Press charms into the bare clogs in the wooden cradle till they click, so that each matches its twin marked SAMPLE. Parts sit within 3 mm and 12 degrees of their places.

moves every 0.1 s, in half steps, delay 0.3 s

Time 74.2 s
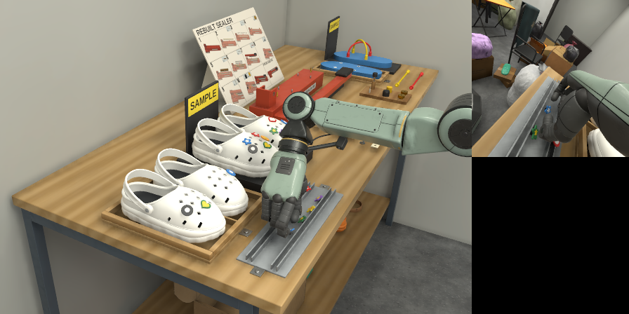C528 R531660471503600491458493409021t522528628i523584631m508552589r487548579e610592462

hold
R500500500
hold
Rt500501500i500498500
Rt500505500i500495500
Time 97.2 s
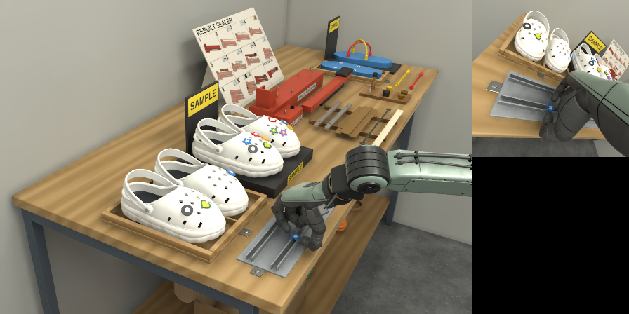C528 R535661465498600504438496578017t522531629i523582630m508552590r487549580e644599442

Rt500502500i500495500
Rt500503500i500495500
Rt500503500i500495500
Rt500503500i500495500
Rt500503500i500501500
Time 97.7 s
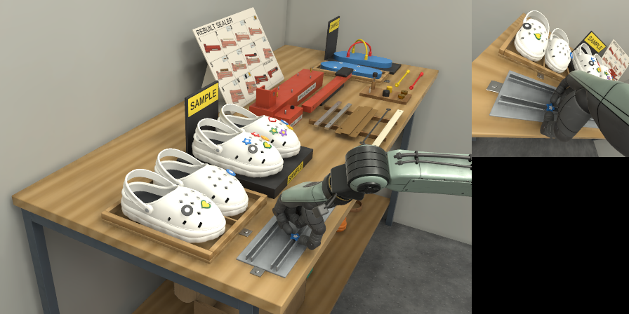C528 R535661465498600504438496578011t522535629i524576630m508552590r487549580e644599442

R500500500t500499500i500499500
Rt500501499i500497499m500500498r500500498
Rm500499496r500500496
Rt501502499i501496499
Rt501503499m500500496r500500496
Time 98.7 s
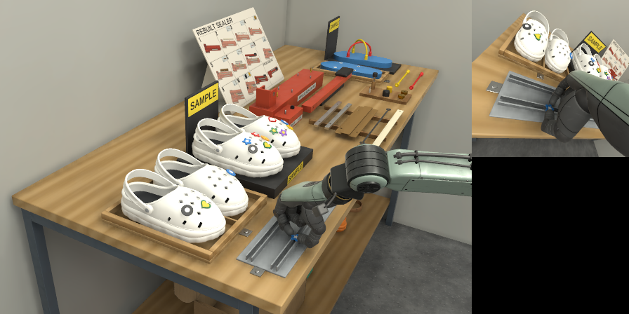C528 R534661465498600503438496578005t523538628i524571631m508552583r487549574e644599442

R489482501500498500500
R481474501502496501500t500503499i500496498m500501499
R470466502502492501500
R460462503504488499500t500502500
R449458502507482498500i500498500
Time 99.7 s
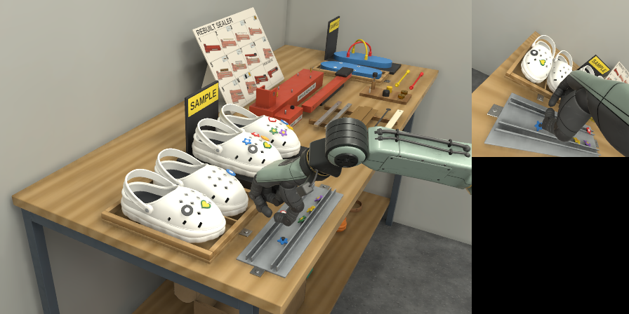C528 R520648466498600509424493565000t523541628i525567630m508552585r487548576e634599442

Rt500504500
Rt500500499
R502498501500500500500t501501498i501497498m500500499r500501499
R500498500500496500500t500497499i500502499
R500496500498492499500t500489502i498513500
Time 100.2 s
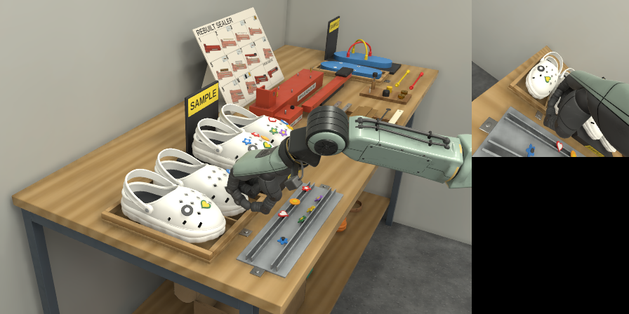C528 R510644467497599514414490550000t522548629i525564632m508552590r487548580e626598443

R506494502498486499500t500484500i497520500m500500501
R508494502498482499500t500484502i498517500r500500501
R512496501497476497500t500491500
R512498501495470496500t500496500
R512500503494466498500t500499499
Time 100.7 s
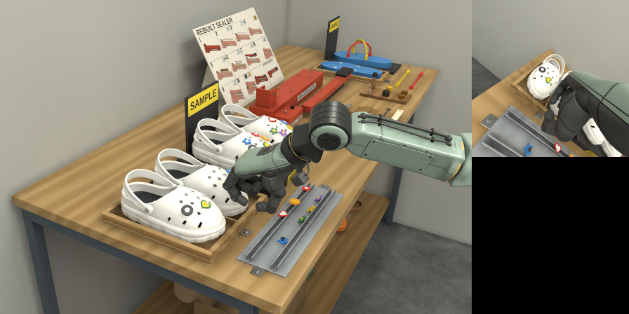C528 R511642467496599513410491543012t522535629i523578631m508552589r487549579e627598443

R512504503494466498500
R513508504495466496500
R513508504495464496500
R512510503495464496500
R510510503495466496500
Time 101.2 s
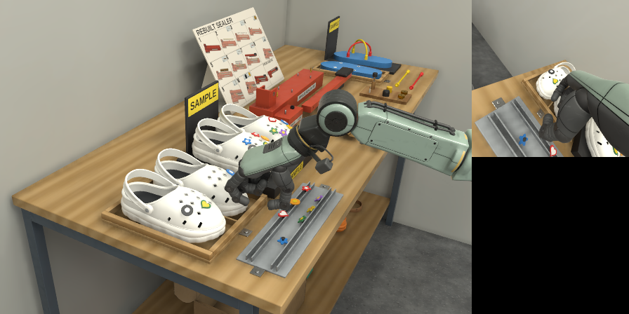C528 R514643468496600508401495514020t522528629i523584631m508552590r487549580e630599444

R510510503494466498500
R510510503494464498500
R512510503495464496500
R512510503495466496500
R510512503495466496500
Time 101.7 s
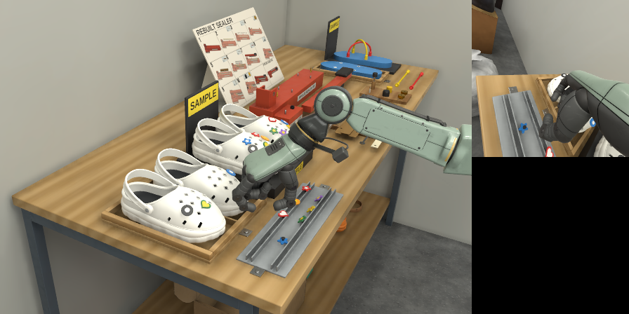C528 R517645468497600502402497480020t522528629i523584631m508552590r487549580e628598447

R510512503495464496500
R508510502495464496500
R508510502495466496500
R508510502495466496500
R508512502495466496500
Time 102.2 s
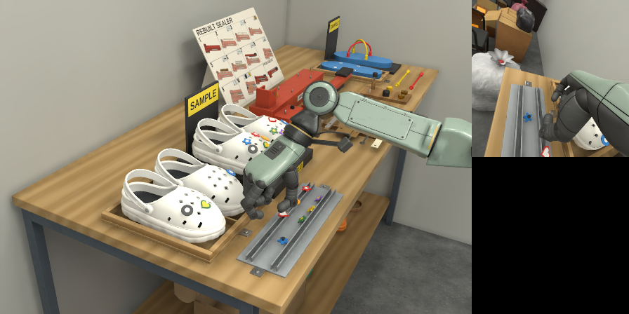C528 R520649468500600497415498448020t522528629i523584631m508552590r487549580e622597452

R508514502495466496500
R508516502495468496500
R506516502497474497500
R504512501498478499500
R502510499498484499500
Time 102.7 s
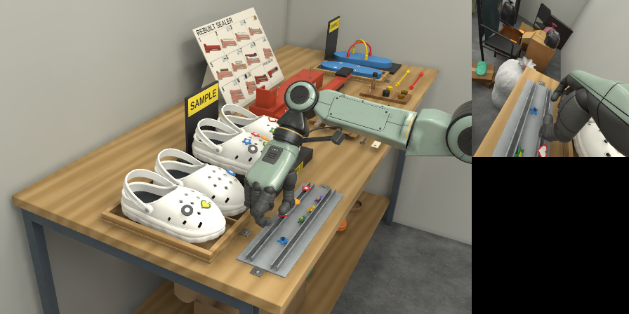C528 R523652469504600492436497423020t522528629i523584631m508552590r487549580e612593458

R502508499498490499500
hold
hold
R499500502
hold
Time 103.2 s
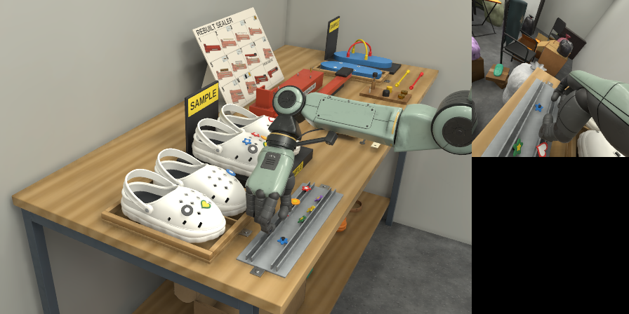C528 R524655469506599491450495414020t522528629i523584631m508552590r487549580e606590462

R500500500
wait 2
R505510491496492493500
R509518484494486486500
R509522482492484483500
R509522482492484483500
R507520490496490491500
R503518497
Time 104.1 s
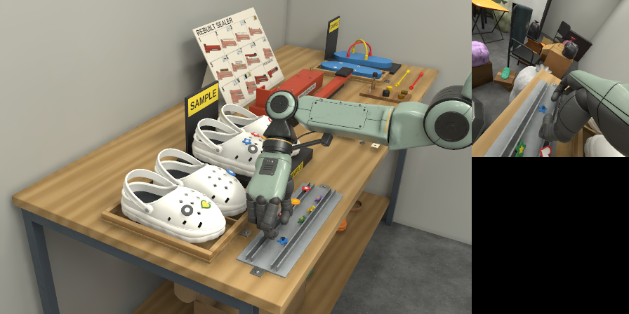C528 R525658466514598489455496411020t522528629i523584631m508552590r487549580e602588463

R502514501
R500508500
R500504500
R500502500
hold
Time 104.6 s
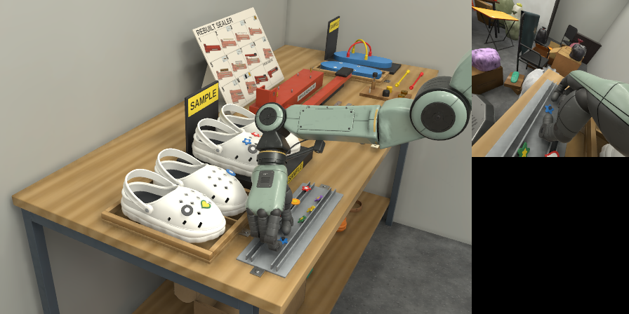C528 R527663464521597487461496408020t522528629i523584631m508552590r487549580e596585465

hold
Rt500503500i500496500
Rt500505500i500495500
Ri501495500
Ri501495500
Rt500502500i501495500
Rt500502500i501495500
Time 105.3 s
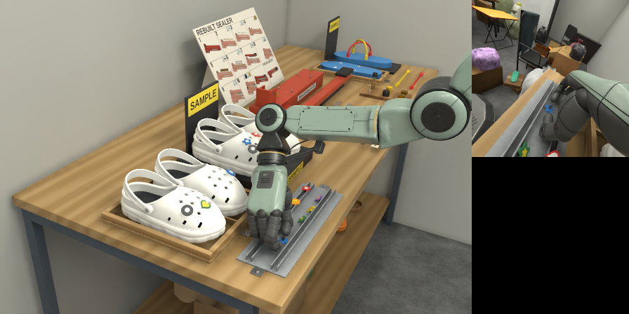C528 R527663464521597487461496408017t522531629i523581631m508552590r487549580e596585465

Rt500503500i500495500
Rt500503500i500495500
Rt500503500i500495500
Rt499504500i500498500
Rt500501499i501498499m500500499r500500499
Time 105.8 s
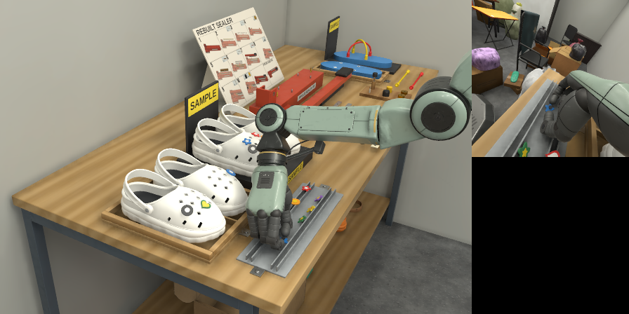C528 R527663464521597487461496408008t522535628i524573631m508552590r487549580e596585465

Rt500502499i501497498m500500496r500500496
hold
Rt500503499i500496498m500500496r500500496
Rm500500496r500500497
Rm500500496r500500497
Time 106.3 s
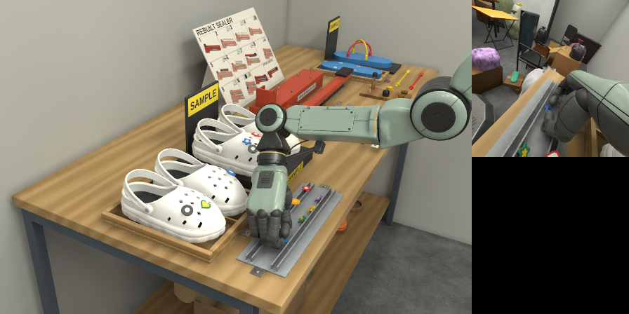C528 R527663464521597487461496408006t522537629i524571631m508552588r487549579e596585465

Rm500500496r500501497
R500498500
R500494500501500502500
R501492498505502506500
R501490498508504507500
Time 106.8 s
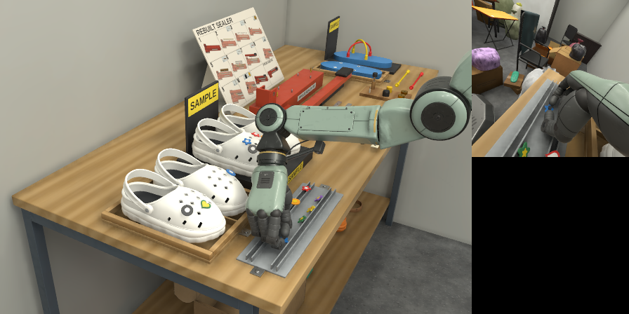C528 R527663464521597487461496408006t522537629i524571631m508552582r487549573e596585465

R501486496514506510500m500500501
R504484495518508516500r500500501
R504486495522510519500
R504488495524512519500
R504490495525512522500
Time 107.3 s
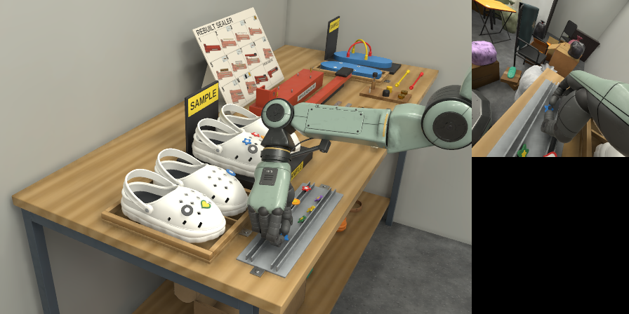C528 R527661464515599493458500409006t522537629i524571631m508552581r487550572e602589461

R502490494525510522500
R502490492525510522500
R502492492525512522500
R502492492525512522500
R500492492527512522500
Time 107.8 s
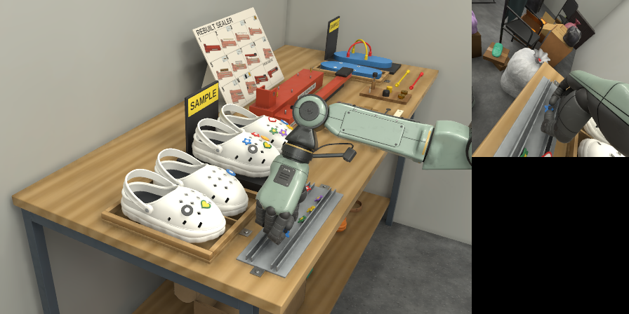C528 R527657464496599515448511416006t522537629i524571631m508552581r487550573e620596451

R500494492527512522500
R500494492525510522500
R498494491525510522500
R498496491527512522500
R498496491527512522500
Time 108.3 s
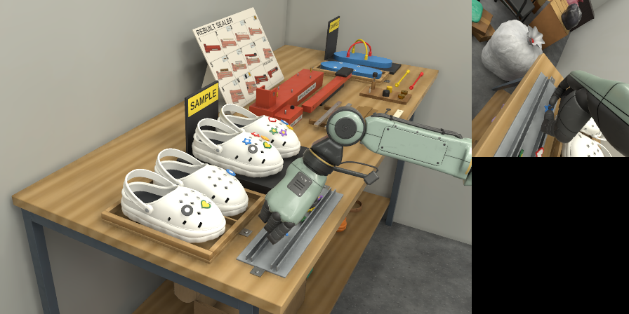C528 R526654463479589541435519426006t522537629i524571631m508552581r487550573e637599443

R497498489527510522500r500500499
R497500489525510522500m500501499
R496500491524510519500
R496500491522510519500t501504498
R495502490520508518500
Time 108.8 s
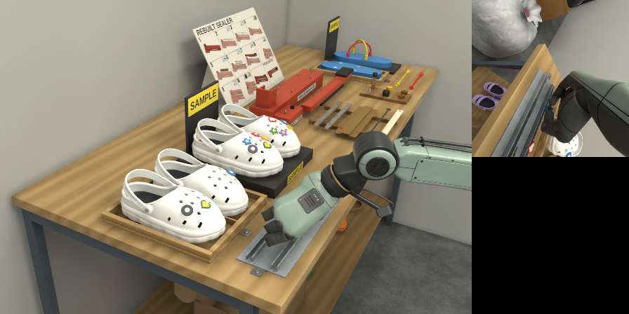C528 R525652461469570564423521439006t522537629i524571631m508552581r487550573e649599441

R495502490520508516500
R496504493520510516500t500503499i501497499
R494504492520510516500m500500501
R494504492522508517500
R494504492524508519500i500497499r500500501
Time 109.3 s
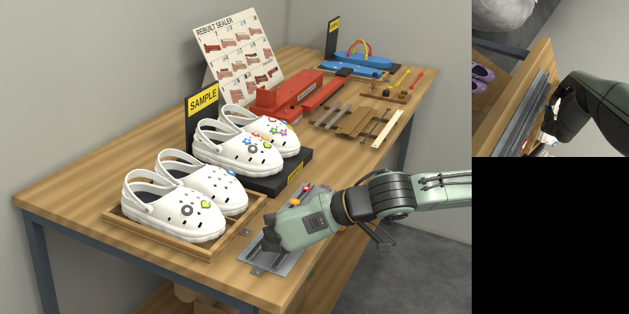C528 R524652459465550579415518451006t523537629i524570631m508553580r487550572e652599443

R494506492524510519500
R492508491523512521500
R492510491525512522500
R492512491524510519500
R492516493520508516500
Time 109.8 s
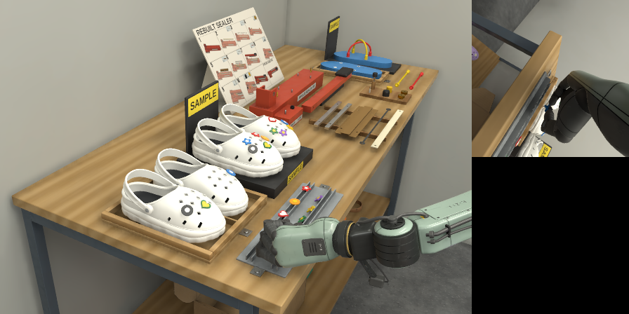C528 R522652457466526591408512462006t523537629i524570631m508553581r487550573e645599442

R493518496517508513500i501496498r500500499
R495516494512506510500m500500499
R497514497507504506500
R498512499503502503500
R500508500
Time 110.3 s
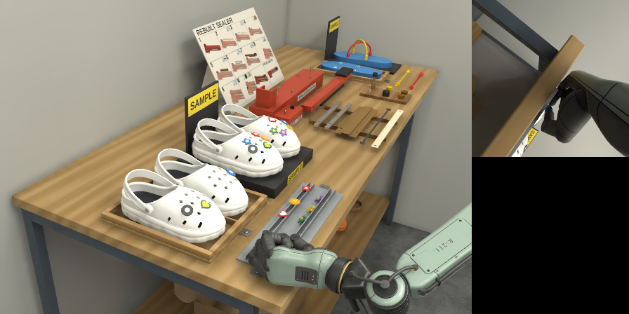C528 R520655456472500596404502472006t522537629i524570631m508553581r487550573e629598436

Ri500497499
Rm500500501
hold
hold
Rt500501499i500499499m500500499
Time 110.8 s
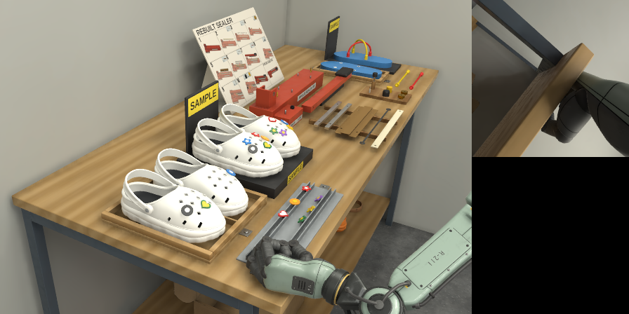C528 R520657455474496596403499474006t522537629i524570631m508553580r487550572e623597433

Rt500499500i500501500m500500499
hold
hold
Rt501498500i500502500
Rt501497500i500504500
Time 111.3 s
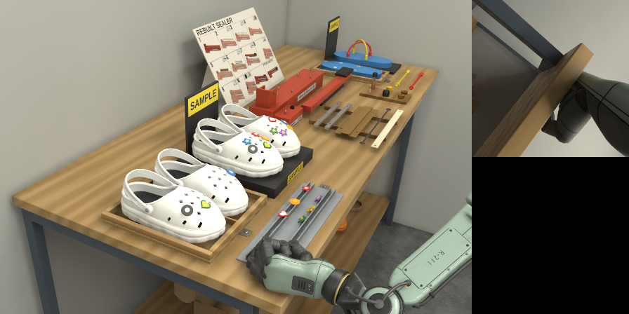C528 R520657455474497596403499474006t522537629i524570631m508553580r487550572e623597433

Rt501492502i499509500m500500502r500500502
Rt501489501i498515499m500499505r500499504
Rt501488500i498516499m500500507r500499506
Rt501491498i499513498m500500506r500499505
Rt501498499i500505499m500500505r500499504
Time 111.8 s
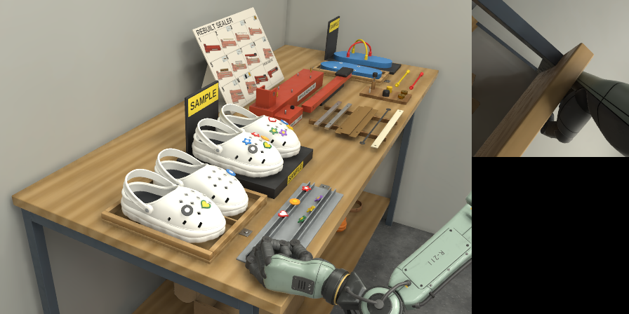C528 R520657455474497597403499474012t522533629i524574631m508553581r487550572e623597433

Rt500504500i500497500
Ri500495501
Rt500504500
Rt501503500i500497501
Rt501501500i500499500m500500499r500501499
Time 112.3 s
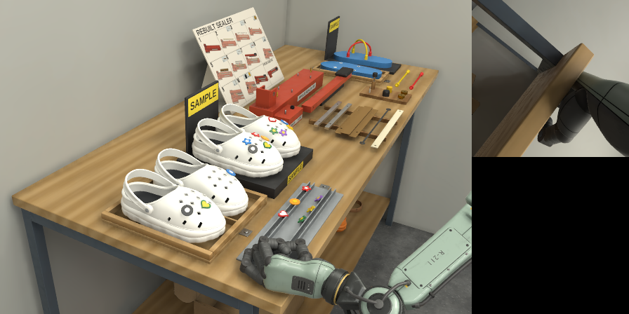C528 R520657455474497596403499474029t522523629i522589629m508552590r487548580e623597433

Rt501503499i500497499m500500496r500500497
Ri501497499r500500496
Rt501503499m500500496
Ri500498500m500500496r500500496
Rt501502500i500498500m500500496
Rm500500496r500501497
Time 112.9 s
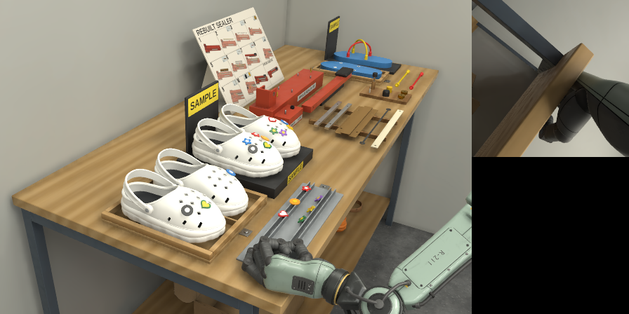C528 R520657455474497597403499474021t522528628i523584630m508552587r487548577e623597433

Ri500499500m500500498
R500496500492500498500i500501500m500500501r500501500
R500488500483498495500r500500502
R500482500477496493500m500500503
R501478502473496492500t500498500i500501500m500500507r500499507
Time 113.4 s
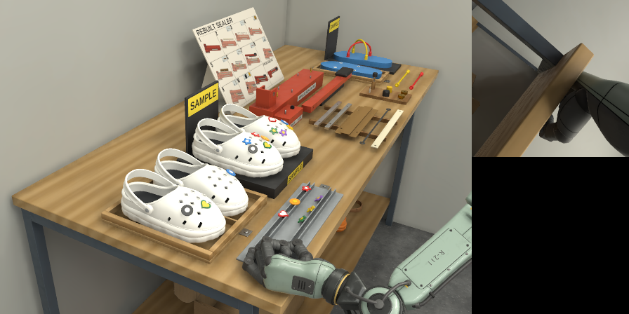C528 R520657455474497597403499474019t522529628i523582630m508553581r487549572e623597433

R501476502469496493500i500501500
R499476502467496492500
R499476502467496492500
R500480500475496493500
R502488501485496494500
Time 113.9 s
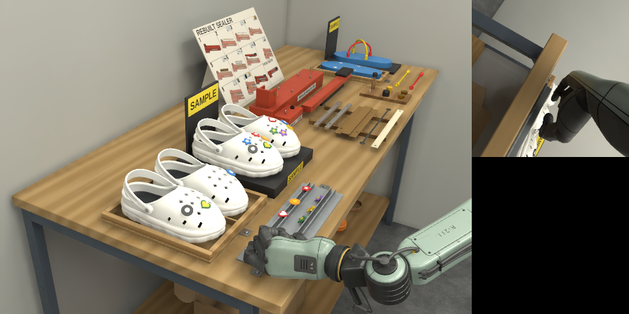C528 R520653455472521594404499472020t522529628i523583630m508552588r487548579e637599439

R501492502490494493500
R501492504486492490500
R501490504483490487500
R500488506480488484500
R500490506478488483500
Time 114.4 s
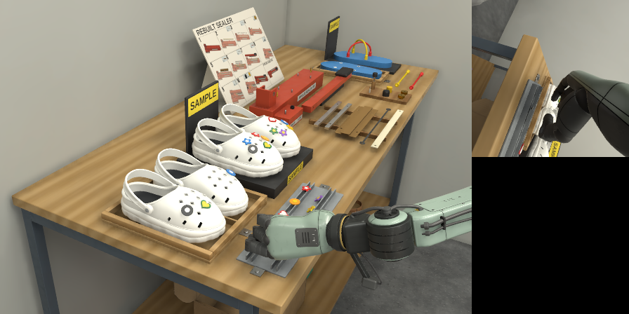C528 R520650455471542586405500468021t522528628i523584630m508552589r487548580e644599442

R500492506477488485500
R500494506480488484500
R500496508478486483500
R499500510476486483500
R499502510476486481500
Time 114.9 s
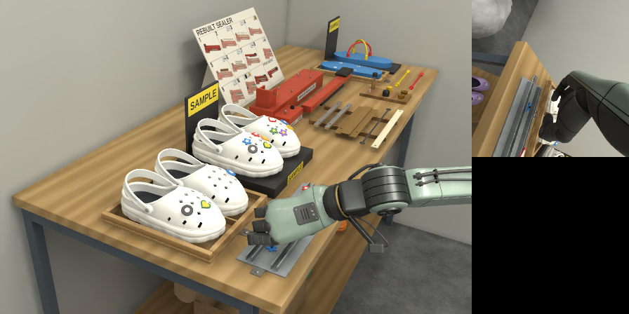C528 R520648456470562572410507457021t522528628i523584630m508552589r487548580e648599442

R498504508475486480500
R498504508473484479500
R499504510473484479500
R497506510473486479500
R498506508473486478500
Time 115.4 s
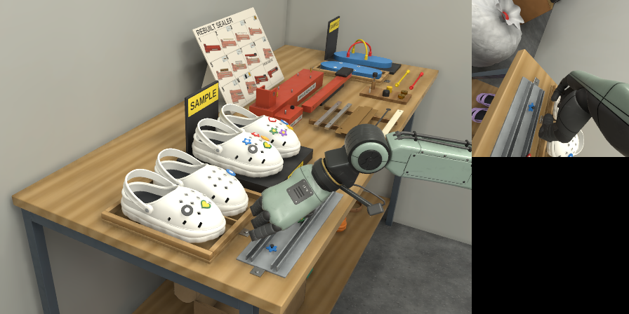C528 R520649458474581552419510443021t522528628i523584630m508552589r487548580e643599442

R498506508473484478500
R497508510473484479500
R497508510473484478500
R498508508473486478500
R496508507473486479500
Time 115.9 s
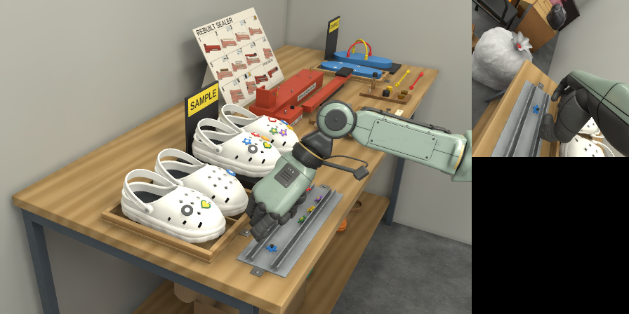C528 R520651459485595526431509428021t522528628i523584630m508552589r487548580e629598446

R496510507475486480500
R496510507478486481500
R496510505482488484500
R499508504485492487500
R499506502490496493500
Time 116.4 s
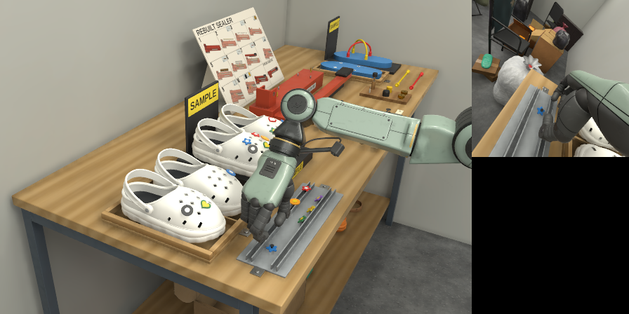C528 R520653460502600500443501418021t522528628i523584630m508552589r487548580e611593455

R500502500495498496500
hold
hold
hold
hold
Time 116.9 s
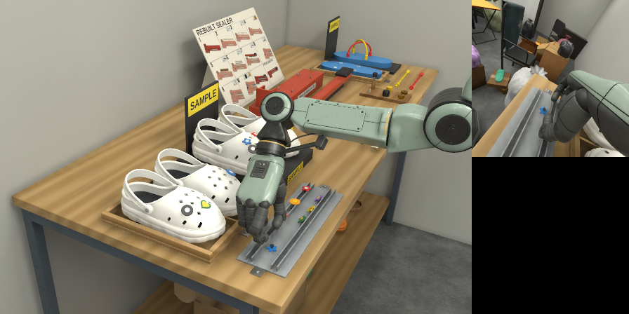C528 R520655460513598487449496414021t522528628i523584630m508552589r487548580e601588461

R501510496499500498500
R502520492496500493500
R500522492494500492500
R498520493496500493500
R499520496
R502518499
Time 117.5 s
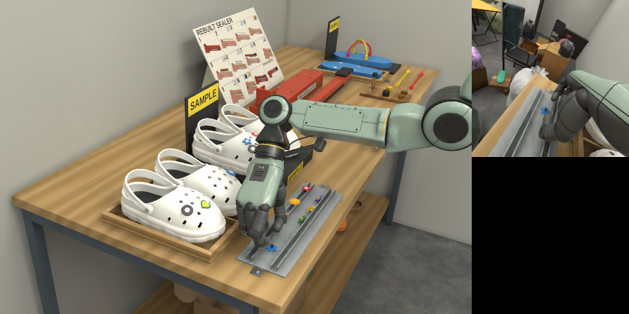C528 R521658459516598486449496414021t522528628i523584630m508552589r487548580e600588461

R502512501
R499510502
hold
hold
Rt499500501
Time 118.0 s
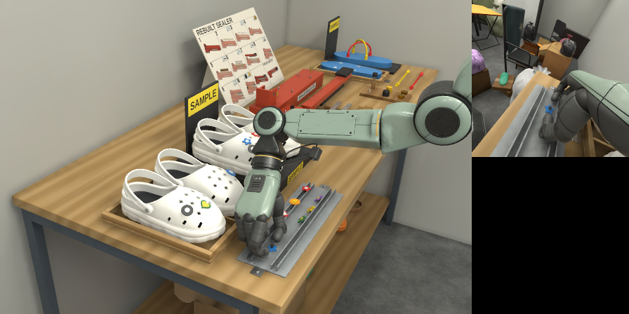C528 R521663458519597484449496414021t522528628i523584630m508552589r487548580e597586462

hold
Rt499501500i500499500
Rt499505500i500495500
hold
Ri500495500
Ri500495500
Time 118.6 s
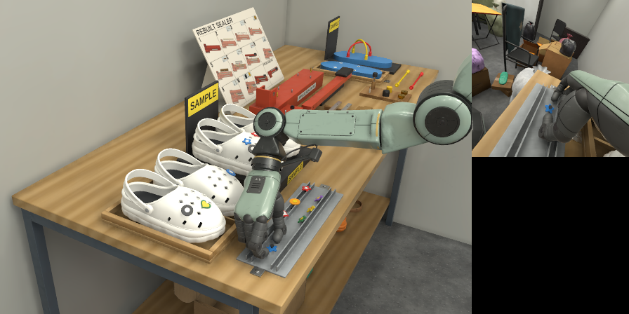C528 R521663458519597484449496414020t523529629i523583630m508552589r487548580e596586462

Rt499502500
Rt499503500i500495500
Rt499504500i500495500
Rt499504500
Rt499504500i500495500
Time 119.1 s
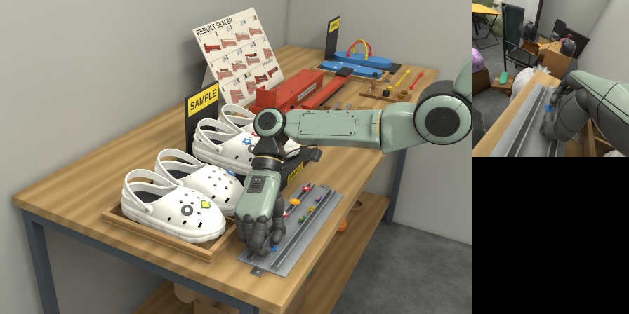C528 R521663458519597484449496414012t523533629i524576630m508552589r487548580e596586462

Rt499504500i500495500
Rt499499500i500499500
Rt500502499i501498498m500500499r500500498
Rt500502498m500500496r500500496
Rt500504498i501497498
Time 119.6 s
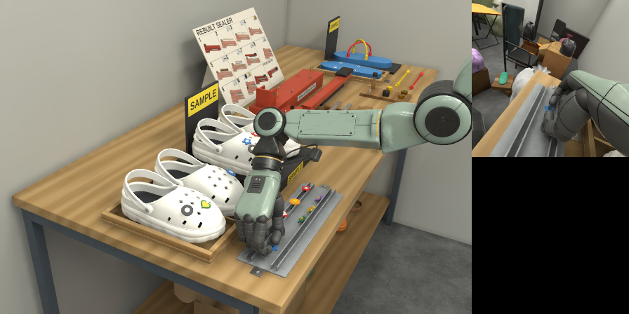C528 R521663458519597484449496414006t523536629i524571632m508552589r487548580e596586462

Rt499503499m500500496r500500496
Rm500500496r500500497
Rm500500496r500500497
Rm500500497r500501497
hold
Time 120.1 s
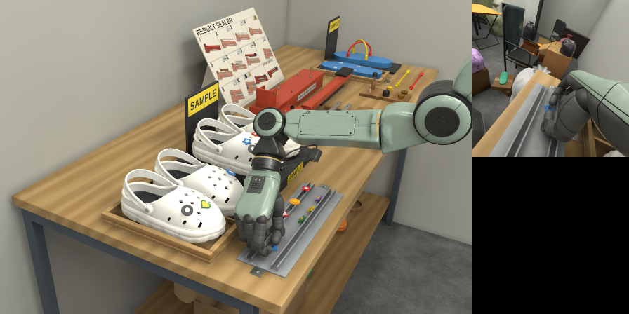C528 R521663458519597484449496414006t523537629i525571631m508553584r487548575e596586462

R501498498502500501500
R501494498505502504500
R501490498508504507500
R503490497512504510500t500502499r499501500
R503488497517506513500
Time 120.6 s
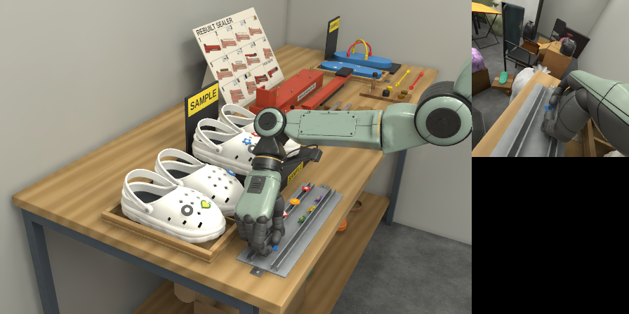C528 R521663458518597485449497414006t523537629i525571631m508553581r487549572e597586462

R503488497522508517500m500500501r500500501
R504488495526510518500
R504490493527510521500
R504492493529510521500
R506494495529510521500
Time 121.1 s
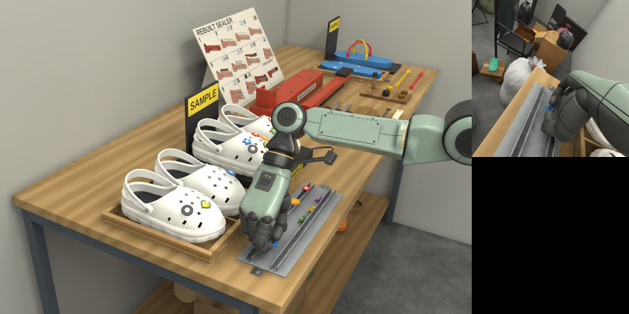C528 R521660458505600501443504418006t522537629i525571631m508553581r486550572e608592456

R504492495527510521500
R504494495527510521500m500500499
R504494495529510523500r500500499
R504494495529510523500
R503494497527510521500t501503499
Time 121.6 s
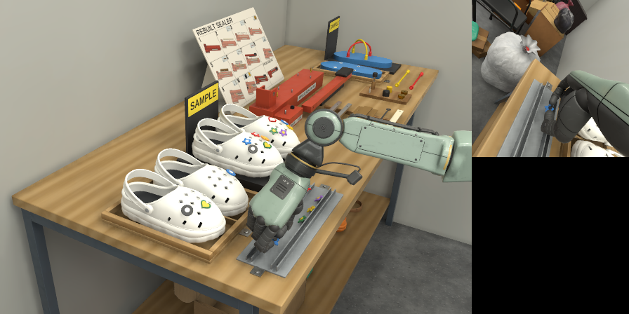C528 R521657458488595528434513426006t522537629i525571631m508553582r487550572e626598446

R503494497527510521500
R501496496529510521500m500500499r500501500
R501496496529510521500
R501496496527510521500
R503498497525510520500
